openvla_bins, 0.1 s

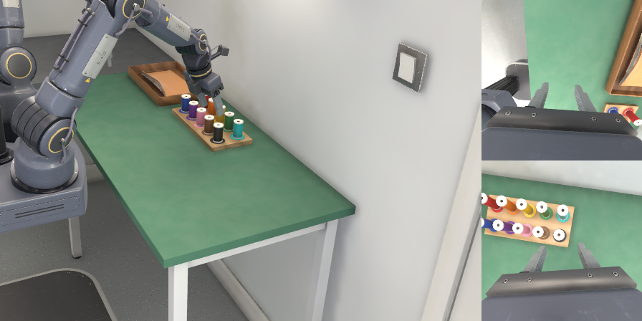R -83 -154 1721, 21 71 68, 67 39 -62, 63. L -457 -313 1935, -6 88 48, 88 -18 44, 52. Base. Camera 1617, 6 -87 -48

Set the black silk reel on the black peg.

120 129 114 123 128 134 224 128 128 128 128 128 128 186 128 128 128
